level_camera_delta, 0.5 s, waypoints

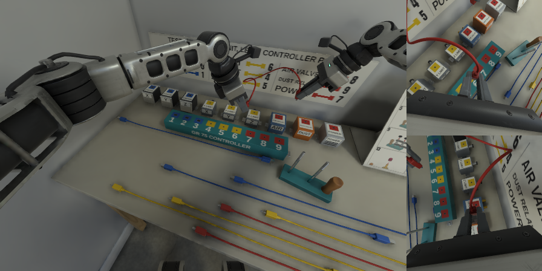R 333 321 480, -49 86 17, 34 0 94, 13. L 126 321 412, 51 86 10, 13 4 -99, 13. Base. Head 0 48. Camera 482, 0 74 67, 100 0 0

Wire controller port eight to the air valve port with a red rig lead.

R474564509506500517488 L582564471499495481488 B500500500
